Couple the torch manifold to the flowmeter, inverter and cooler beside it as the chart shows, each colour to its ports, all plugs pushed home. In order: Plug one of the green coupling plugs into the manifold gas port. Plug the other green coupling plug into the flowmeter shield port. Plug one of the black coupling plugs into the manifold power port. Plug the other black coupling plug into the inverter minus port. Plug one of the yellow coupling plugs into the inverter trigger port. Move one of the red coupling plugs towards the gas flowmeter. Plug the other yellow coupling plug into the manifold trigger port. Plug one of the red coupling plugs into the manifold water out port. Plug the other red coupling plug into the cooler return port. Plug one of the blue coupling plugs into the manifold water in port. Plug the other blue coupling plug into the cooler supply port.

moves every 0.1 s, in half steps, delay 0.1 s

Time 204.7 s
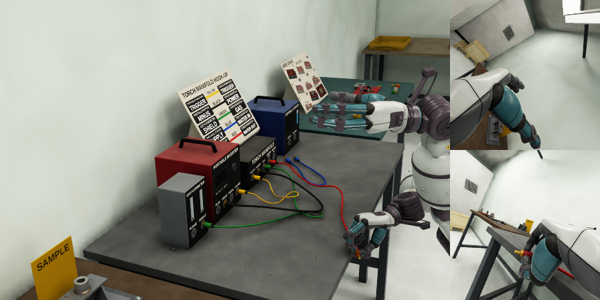C521 R583718598443573462428433481001t523541633i527571635m509554586e700694718 L549583532410490542542502591119t521514652i530370654m506370654e651694565

R495438523t502511495m500500496e472464540
R491432536e474458547
R489436540m500500497e480456547
R493460527e488472530
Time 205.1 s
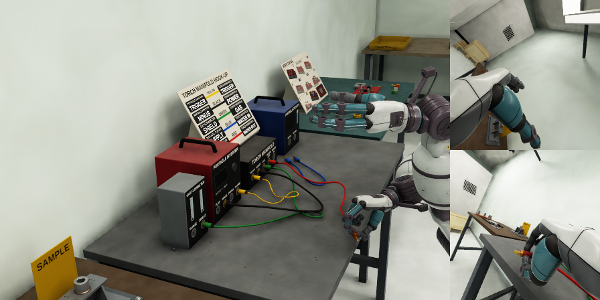C521 R582705605443573462428433482001t523541633i528571635m509554582e695686727 L549583532410490542542502591119t521514652i530370654m506370654e651694565

Rm500501498e495490511
hold
Rm500502498
hold
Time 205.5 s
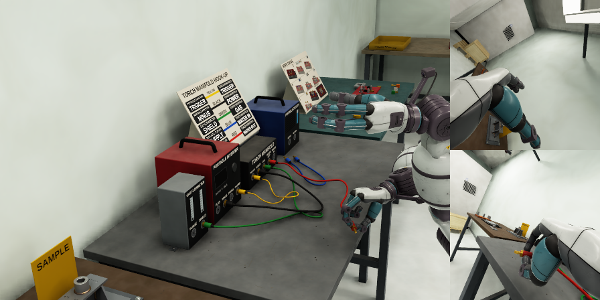C521 R581703606443573462428433481001t523541633i528571635m509555580e694685729 L549583532410490542542502591119t521514652i530370654m506370654e651694565

hold
hold
hold
hold
hold
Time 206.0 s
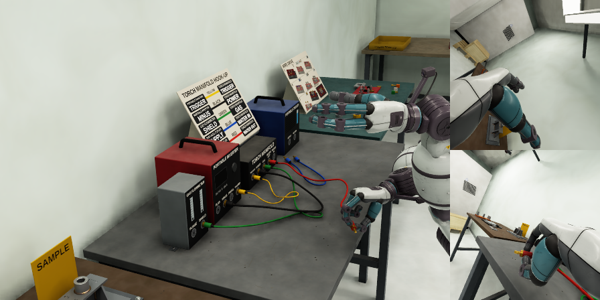C521 R581703606443573462428433481002t523541633i528571635m509556578e694685729 L549583532410490542542502591119t521514652i530370654m506370654e650694565

hold
R498492520500502500500t503513494i502487493
R494484541501504499500t503516493i502485491
R490476565500512494500i502484491e506470537
R490472582500522492500t504517492i503483491e511468538
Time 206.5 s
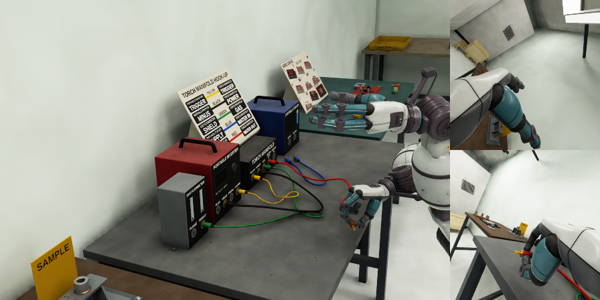C521 R580701612442573464427434483001t524541633i527571635m509556578e695681734 L549583532410490542542502591119t521514652i530370654m506370654e651694565

R493474591500528489500e515470536
R496474593500530489500e516474535
R499478593500530489500e519474535
R502478593500528489500
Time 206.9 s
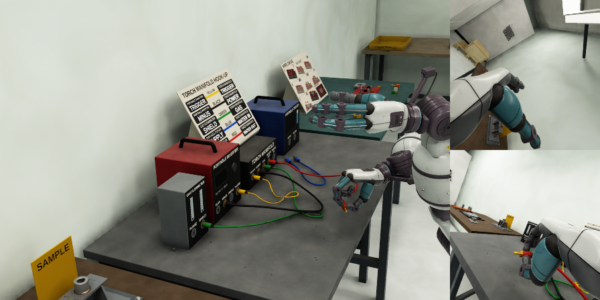C521 R579696630442577473421439497001t523542633i530570636m509556578e698676740 L549583532410490542542502591119t521514652i530370654m506370654e651694565

R503478595498528487500
R508484596498528487500e523472533
R509486595497528489500e523470533
R510486596497530489500e525468532
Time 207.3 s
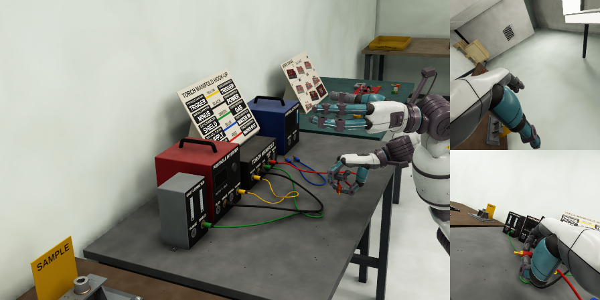C521 R580691653445582484417448518001t524542633i529570636m509556578e705668750 L549583532410490542542502591119t521514652i530370654m506370654e650694565

R512486595497530489500e526466531
R513488596496528490500e527466532
R515492597496528490500e527466532
R516494596496528490500e529464531
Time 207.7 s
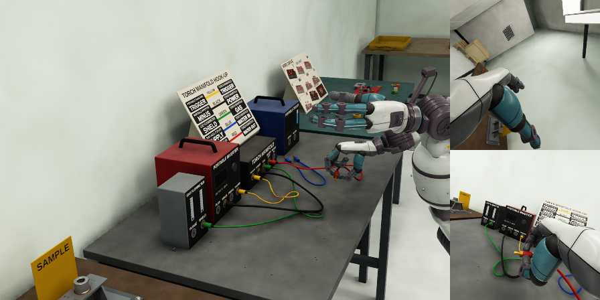C521 R583688675449585491419455537001t524542633i529570636m509556578e711661757 L549583532410490542542502591119t521514652i530370654m506370654e651694565

R516490596494528492500e527460529
R517494597494528492500e529458528
R517498597494528492500e529458528
R517494597493528493500t505517493i501483490e527456526
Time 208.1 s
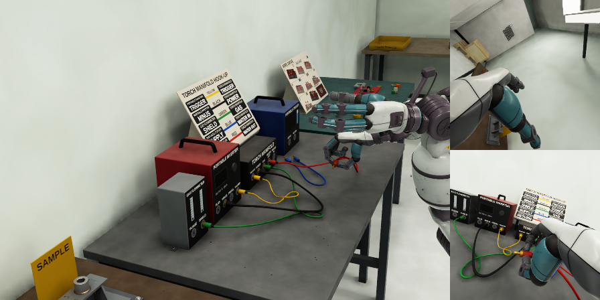C521 R587687696453588497426462555001t524542633i529570636m509556578e718651763 L549583532410490542542502591119t521514652i530370654m506370654e651694565

R520502597491528492500e529456525
R520500597491528492500e527454524
R519498596493528493500e524452521
R520504594493530493500e523454519
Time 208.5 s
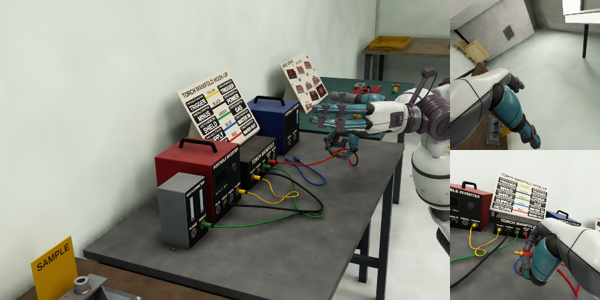C521 R591687717457590500437470572001t524542633i529570636m509556578e725640769 L549583532410490542542502591119t521514652i530370654m506370654e651694565

R519504596491530495500
R519504599490530496500
R519508599490530496500
R517506597490530496500
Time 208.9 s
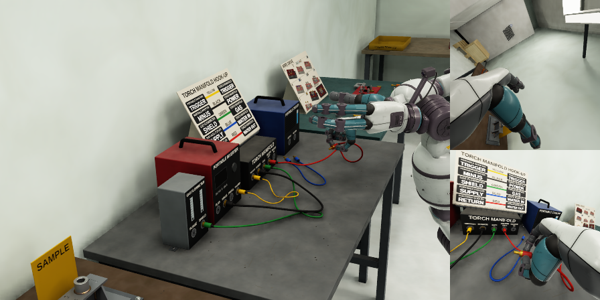C521 R595688736460591502452477585001t524541633i529570636m509556578e729633772 L549583532410490542542502591119t521514652i530370654m506370654e651694565

R517508597489530497500
R517510597489532497500e510464510
R515512597489532497500e504472507
R512514597487534499500e504482504
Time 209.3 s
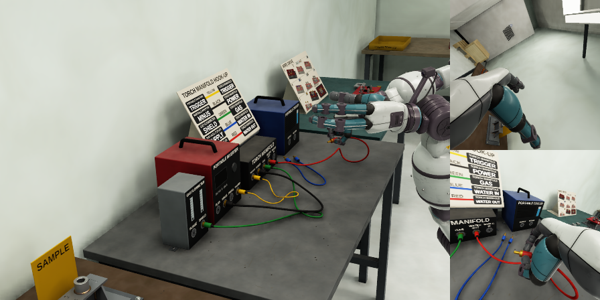C521 R600690760462592503476487596001t525541633i528570636m509556578e733623774 L549583532410490542542502591119t521514652i530370654m506370654e651694565

R510516596489534500500
R507516593489534500500
R506522589487534502500
R500520586489536503500
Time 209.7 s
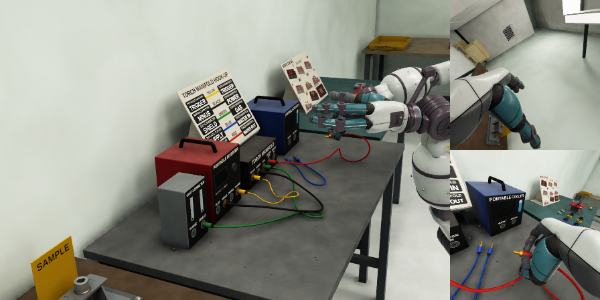C521 R602694780462593503501497600001t525541633i528570636m509556578e733623774 L549583532410490542542502591119t521514652i530370654m506370654e651694565

R496522582489536503500
R490524577489534506500
R486524572490534507500e471546486
R484526568492536506500e463550484
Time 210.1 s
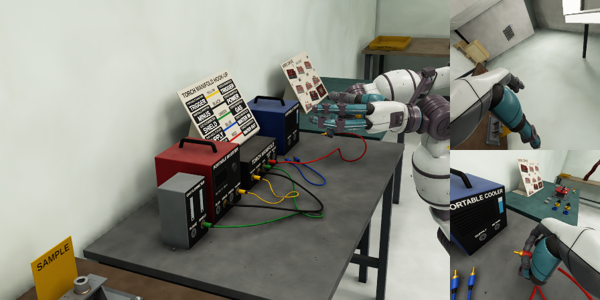C521 R601699798460591504527508596001t525542633i528571636m509556578e729632772 L549583532410490542542502591119t521514652i530370654m506370654e651694565

R477526561492536506500e454554478
R470528557492532509500
R461532554496522507500
R457538550500512503500
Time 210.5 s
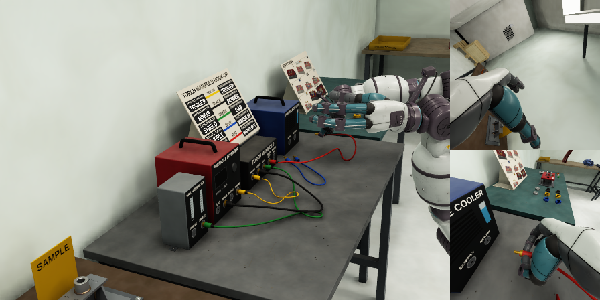C521 R595705812456590507548517586001t525542633i528571636m509556578e718643767 L549583532410490542542502591119t521514652i530370654m506370654e651694565

R457530536501506501500
R464520523
R479510510
R494502503
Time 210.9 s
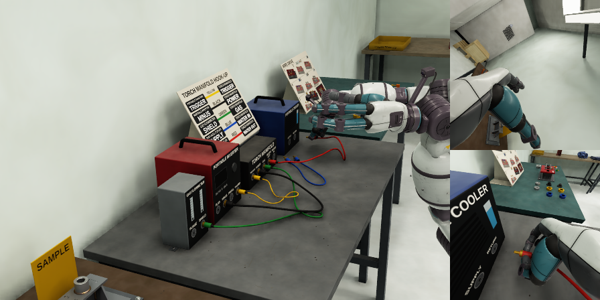C521 R588711819456590507552519583001t525542633i528571636m509556578e709648763 L549583532410490542542502591119t521514652i530370654m506370654e651694565

hold
Rt505517492i502483489
hold
hold
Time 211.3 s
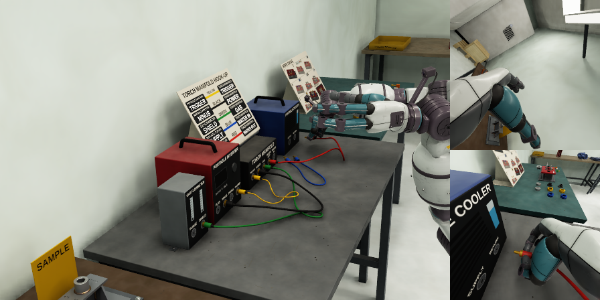C521 R587711819456589508552518584001t526541633i529571636m509556578e708649762 L549583532410490542542502591119t521514652i530370654m506370654e651694565

hold
hold
hold
hold
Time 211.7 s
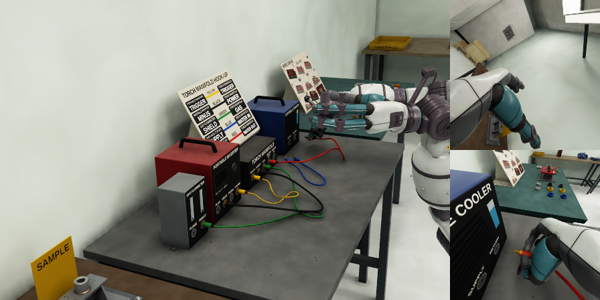C521 R587711819456589509552518584001t527541633i529571636m509556578e708649762 L549583532410490542542502591119t521514652i530370654m506370654e651694565

hold
hold
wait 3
R492502506500496500500
R480504512501492501500
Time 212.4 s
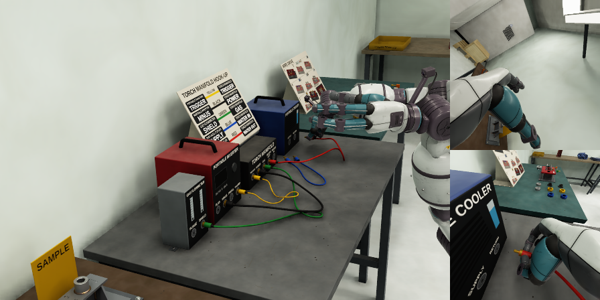C521 R587711819456589509552518584001t527541633i529571636m509556578e708649762 L549583532410490542542502591119t521514652i530370654m506370654e651694565

R475506515501490501500
R472506515501488501500
R475500515501490501500
R482500510501494501500
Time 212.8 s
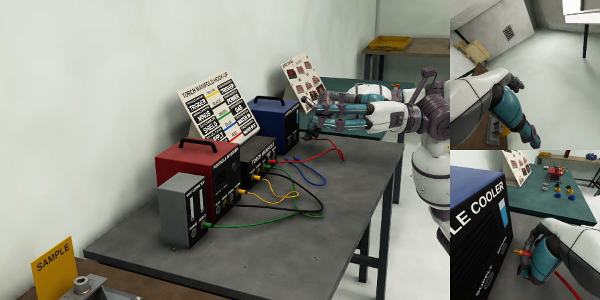C521 R582712822455589506545517587001t527541633i529571636m509556578e704650761 L549583532410490542542502591119t521514652i530370654m506370654e651694565

R490500504
hold
Rt502517493
hold
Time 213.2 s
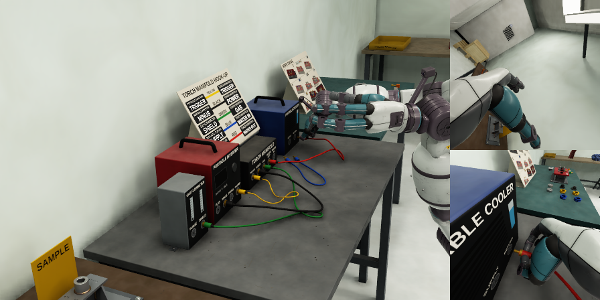C521 R579712823454589505543517589001t527541633i529571636m509556578e702650760 L549583532410490542542502591119t521514652i530370654m506370654e651694565

hold
hold
hold
hold
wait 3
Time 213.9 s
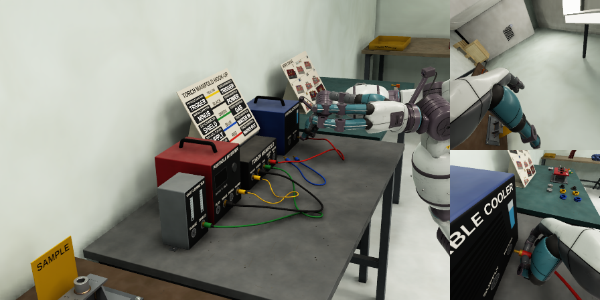C521 R579712823454589505543517589001t527541633i529570636m509556578e702650760 L549583532410490542542502591119t521514652i530370654m506370654e651694565

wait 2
R493498504
R486498506
R483498506
R486500506
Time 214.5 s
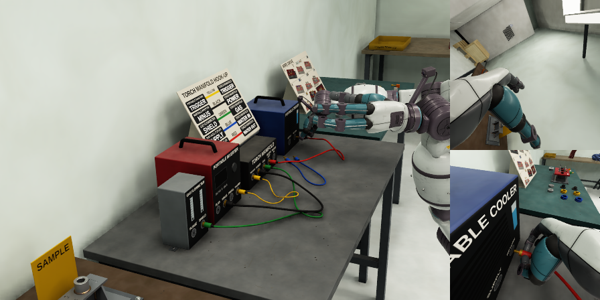C521 R577712824454589505543517589002t527541633i529570636m509556578e699650759 L549583532410490542542502591119t521514652i530370654m506370654e651694565

R492500503
hold
hold
hold
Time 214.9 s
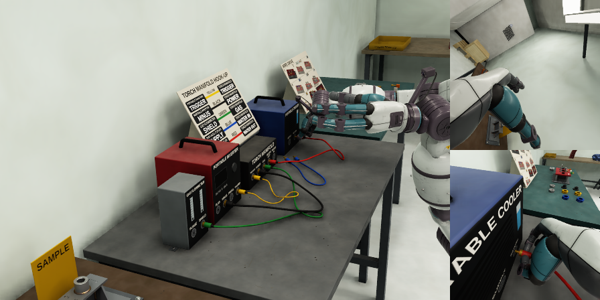C521 R576712825454589505543517589001t527541633i529570636m509556578e698650759 L549583532410490542542502591119t521514652i530370654m506370654e651694565

R494500503
R490500504
R486500506
R485500507
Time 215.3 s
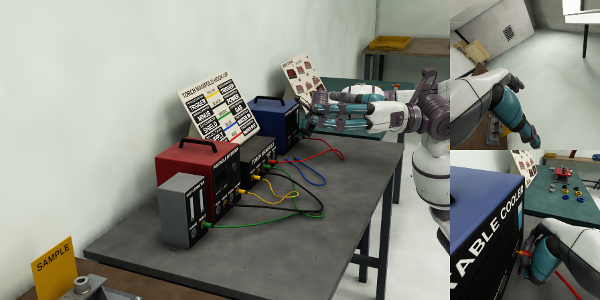C521 R575712825454589505543517589001t526541633i529570636m509556578e697651758 L549583532410490542542502591119t521514652i530370654m506370654e651694565

R486500506
R485500507
R482500507
R479500507
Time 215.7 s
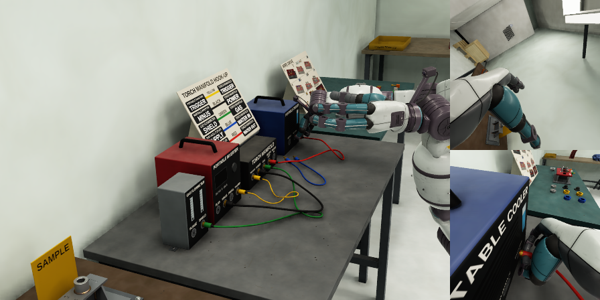C521 R573712826454589505543517589001t525541633i529570635m509556578e694651757 L549583532410490542542502591119t521514652i530370654m506370654e651694565

R483500506
Rt502518492i501484491
hold
hold
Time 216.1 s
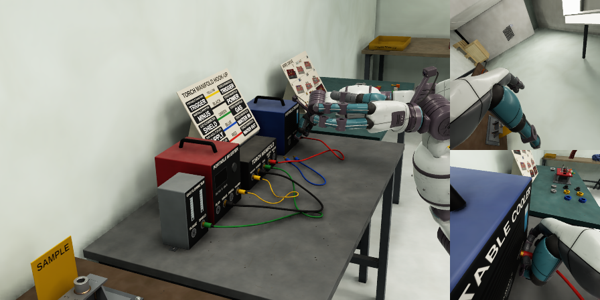C521 R573712827454589506545517588001t524541633i533570636m509556578e692651757 L549583532410490542542502591119t521514652i530370654m506370654e651694565

hold
R489496503
R494498503e510490510
hold
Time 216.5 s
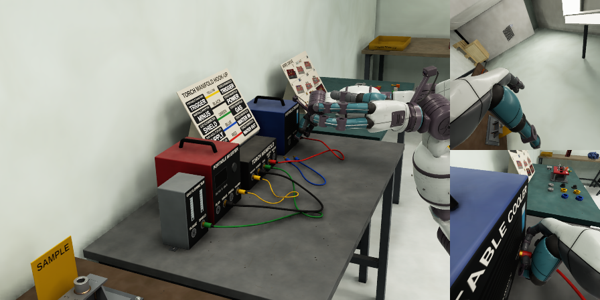C521 R574712827454589506547518587001t525541633i534570636m509556578e692651756 L549582532410490542542502591119t521514652i530370654m506370654e650694565

R487498504
R483498506
R480498506
R478498509
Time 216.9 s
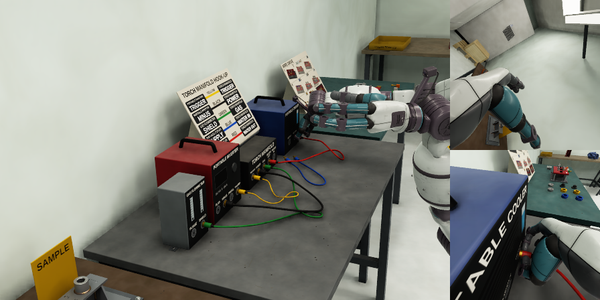C521 R574712827454589506547518586001t525541633i534570636m509556578e692650757 L549583532410490542542502591119t521514652i530370654m506370654e650694565

R476498510
R475498512
R472496512
hold
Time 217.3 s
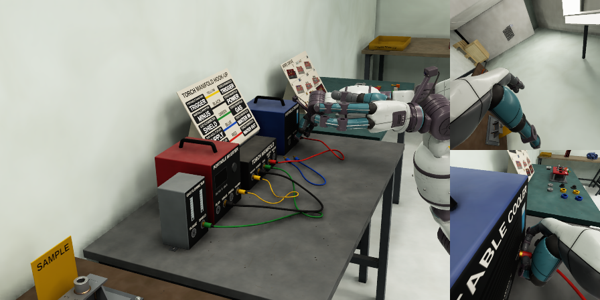C521 R574712827454589507547518586001t524540633i534569636m509556578e692651757 L550582531410490542542502591119t521514652i530370654m506370654e650694565

hold
R489498506t501510496i496491494
R501500501t501500500i500501500
R506502500t500499500
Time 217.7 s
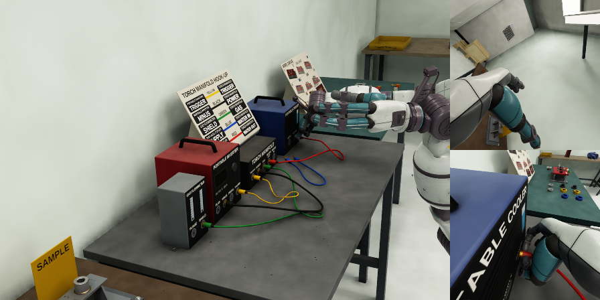C521 R573712827454588507546517587002t523541633i532570636m509556578e692651757 L549582532410490542542502591119t521514652i530370654m506370654e650694565

Rt501499500i502500500
Rt500499500i501501500
R499498501i501501500m500500501
R503486500t500496499i499508499m500499506
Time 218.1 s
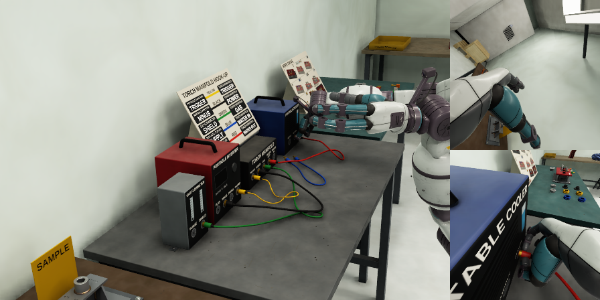C521 R574712826454589505544517588006t524537634i534571636m509556578e694650758 L549583532410490542542502591119t521514652i530370654m506370654e651694565

R511472500t500493499i495513499m500500507
R527458492501500504500t500493500i493512499m500500507
R542454482503500508500t500498500i494505500m500500507
R556454473503500511500t500502500i497499500m500499506e591468538
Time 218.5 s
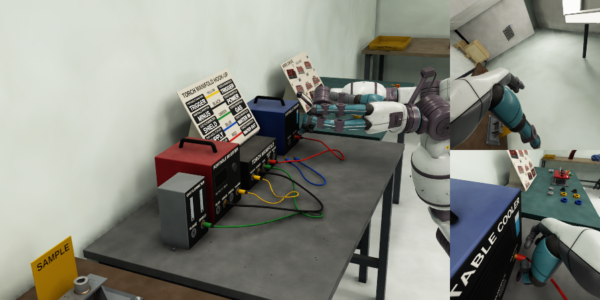C521 R578706826453588506543517589018t524531633i528584635m509555586e700649761 L548583532410490542542502591119t521514652i530370654m506370654e650694565

R566460466504502513500t500503500m500499505e598458539
R560470463504502510500t500503500i499499500e588456532
R547482468502500507500
R525490483i499500500
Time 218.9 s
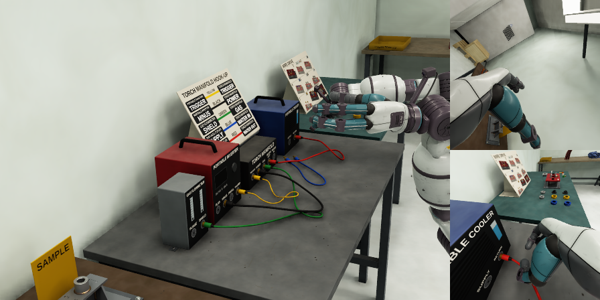C521 R591698819446583511543516589014t524534633i526582635m509554592e719641768 L549583532410490542542502591119t521514652i530370654m506370654e651694565

R508498494
hold
hold
hold
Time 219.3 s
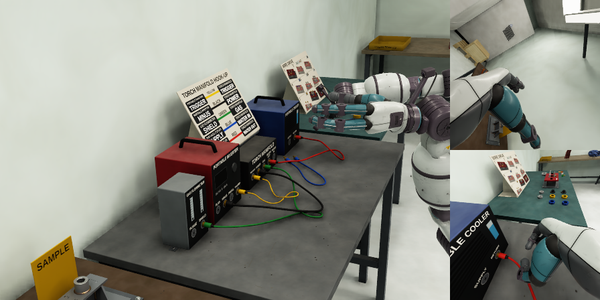C521 R592697817445583510543517589013t524535633i526582635m509554592e724638770 L549583532410490542542502591119t521514652i530370654m506370654e651694565

hold
hold
R501498501
hold
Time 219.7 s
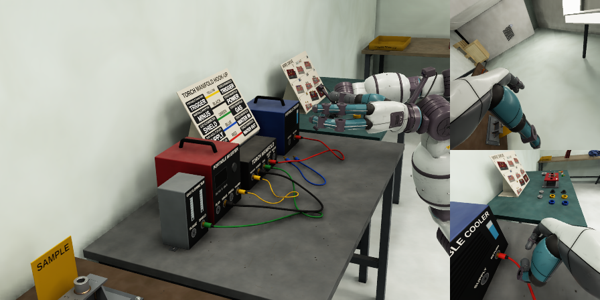C521 R593697817445583510543517589013t524535633i526582635m509554592e724638770 L549583532410490542542502591119t521514652i530370654m506370654e650694565

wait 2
B501501500
B502504500
B505508499
B508512499
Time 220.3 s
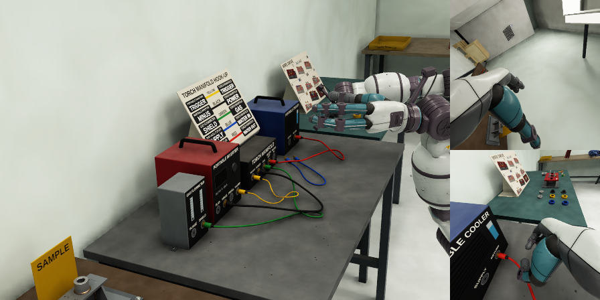C521 R592697817445583510543518589013t524535633i526582635m509554592e723637768 L548583531410490542542502591119t521514652i530370654m506370654e649694564

B511517499
B513521499
B516524498
B518527498
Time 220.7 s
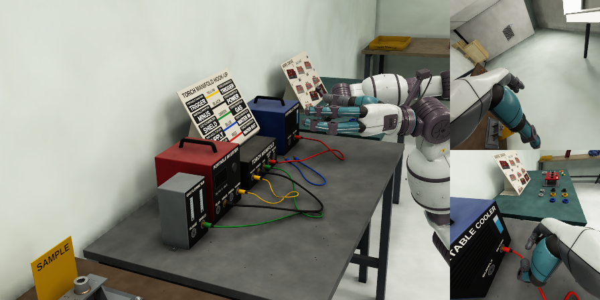C521 R588697811445583510543518589013t524535633i526582635m509554592e719637763 L543583526410490542542502591119t521514652i530370654m506370654e645694558

B519530498
B521532498
B523534497
B524536497
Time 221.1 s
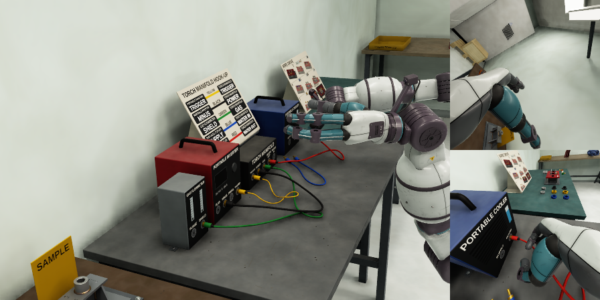C521 R579697801445583511543518588013t524535633i526582635m509554592e710637752 L533583515410490543543502590119t521514652i530370654m506370654e634694547

B524537497
B524538497
B524538497
B524538497
